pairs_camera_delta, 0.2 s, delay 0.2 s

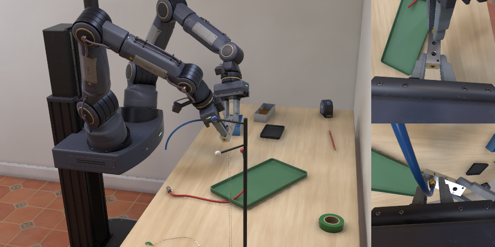R 117 18 1517, 48 66 58, -4 -64 77, 20. L 148 -13 1564, -2 98 -18, -81 9 58, 25. Camera 734, -4 -93 -37

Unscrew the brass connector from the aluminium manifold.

R: position x=+0 y=+0 z=+0 rotation rx=+1.8 ry=+3.2 rz=+2.6 grip=-20 | L: position x=+0 y=-1 z=+0 rotation rx=-0.3 ry=-0.2 rz=+0.3 grip=-25
